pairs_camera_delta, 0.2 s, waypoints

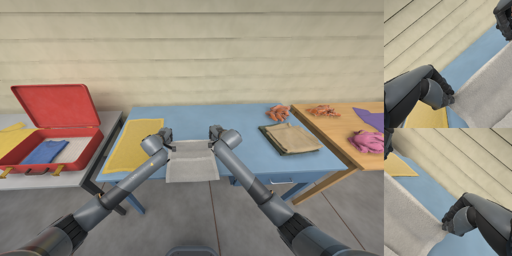R 118 58 765, -7 50 86, -21 -85 48, 0, tips 16 38 124, 24 51 125, 6 52 126, -13 47 121. L -129 71 747, 5 48 88, -12 88 -47, 0, tips 16 -35 124, 24 -50 125, 6 -52 126, -13 -48 121. Base. Head 0 43. Camera 1508, 0 -73 -68

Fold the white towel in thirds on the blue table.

R: position x=+2 y=+18 z=-20 rotation rx=+3.8 ry=-0.5 rz=+0.5 grip=+1 thumb thumb_x=+5 thumb_y=+30 thumb_z=-14 index index_x=-1 index_y=-17 index_z=-8 middle middle_x=+0 middle_y=-11 middle_z=-6 ring ring_x=+0 ring_y=+1 ring_z=+0 | L: position x=+1 y=+18 z=-19 rotation rx=+3.4 ry=+0.4 rz=-0.5 thumb thumb_x=+5 thumb_y=-32 thumb_z=-14 index index_x=-1 index_y=+18 index_z=-8 middle middle_x=+0 middle_y=+12 middle_z=-6 ring ring_x=+0 ring_y=-1 ring_z=+0 | base forward=+0 left=+0 turn_left=+0.0
